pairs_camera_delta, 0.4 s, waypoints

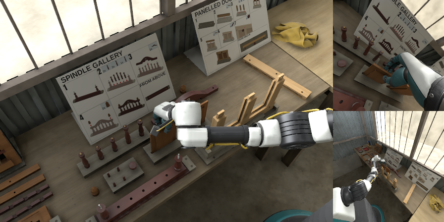R -10 56 1050, 1 57 82, -57 -67 47, 13, tips 16 32 124, 24 61 125, 6 58 125, -10 41 66, -21 39 59. Base. Camera 1051, 0 -58 -82

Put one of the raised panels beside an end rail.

grip=-13 thumb thumb_x=-1 thumb_y=+5 thumb_z=+0 index index_x=+0 index_y=-8 index_z=+0 middle middle_x=+0 middle_y=-5 middle_z=+0 ring ring_x=+0 ring_y=+0 ring_z=+0 little little_x=+0 little_y=+0 little_z=+0
